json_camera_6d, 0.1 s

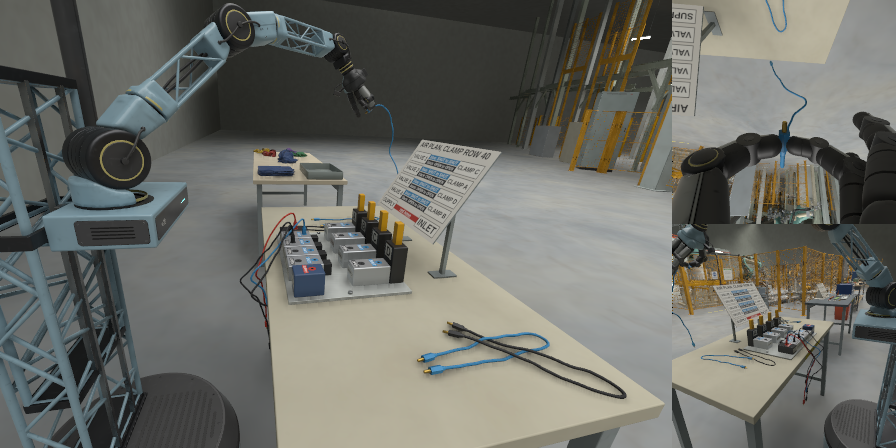R 149 -498 1340, 55 73 41, -26 -32 91, 4, tips 0 -15 158, 30 95 176, 0 13 160, -30 95 176. Base. Camera 1309, 5 -94 -32
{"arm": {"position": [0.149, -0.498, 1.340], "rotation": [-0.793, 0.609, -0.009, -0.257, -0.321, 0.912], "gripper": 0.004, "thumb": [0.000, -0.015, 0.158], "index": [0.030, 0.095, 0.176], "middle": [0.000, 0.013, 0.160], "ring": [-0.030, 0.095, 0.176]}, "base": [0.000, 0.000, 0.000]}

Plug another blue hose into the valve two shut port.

{"arm": {"position": [0.150, -0.497, 1.341], "rotation": [-0.794, 0.608, -0.010, -0.257, -0.321, 0.911], "gripper": 0.000, "thumb": [0.000, 0.004, 0.145], "index": [0.030, 0.095, 0.176], "middle": [0.000, -0.018, 0.136], "ring": [-0.030, 0.095, 0.176]}, "base": [-0.015, 0.000, 0.007]}
